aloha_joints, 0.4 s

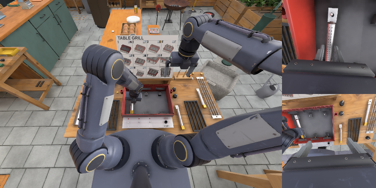R joints -6 9 12 94 -21 84 22, 401 -196 1191, 0 0 -100, 0 -100 0, 110. L joints -42 54 -20 109 -19 34 44, 394 61 886, 0 17 -98, -1 -98 -17, 29. Torso joints 581. Base. Camera 42 -2 1580, 53 -1 -85, -2 -100 0
[-0.727, 0.941, -0.352, 1.905, -0.326, 0.599, 0.760, 0.26, -0.108, 0.153, 0.214, 1.648, -0.365, 1.467, 0.384, 1.00, 0.581, 0.000, 0.000, 0.000]

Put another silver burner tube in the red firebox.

[-0.789, 0.720, -0.350, 1.889, -0.313, 0.843, 0.720, 0.26, -0.108, 0.153, 0.214, 1.648, -0.365, 1.467, 0.384, 1.00, 0.581, 0.000, 0.000, 0.000]
